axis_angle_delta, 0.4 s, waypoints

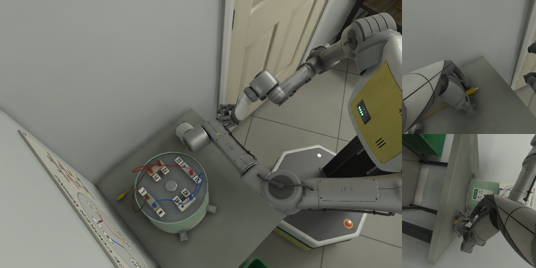R 518 -265 800, 81 -27 -52, 32 95 1, 22, tips 15 24 122, 17 78 124, 7 47 80, -11 43 71. L 629 -241 723, -22 -5 -97, -52 85 7, 12, tips 16 -30 122, 18 -71 123, 7 -47 80, -11 -43 71. Base. Camera 682 291 1820, -7 -44 -90, -98 21 -2

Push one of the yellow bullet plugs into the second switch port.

right position: 0.0 0.0 0.0; gripper: 2.3; thumb: 0.0 0.0 0.0; index: 0.0 0.0 0.0; middle: 0.0 0.0 0.0; ring: 0.0 0.0 0.0
left position: -0.1 0.0 -0.1; rotation: 0.55 0.82 -0.14 0.2; gripper: 0.3; thumb: 0.1 -0.8 0.0; index: 0.0 0.6 0.1; middle: 0.0 0.0 0.0; ring: 0.0 0.0 0.0
base: 0.0 0.0 0.0
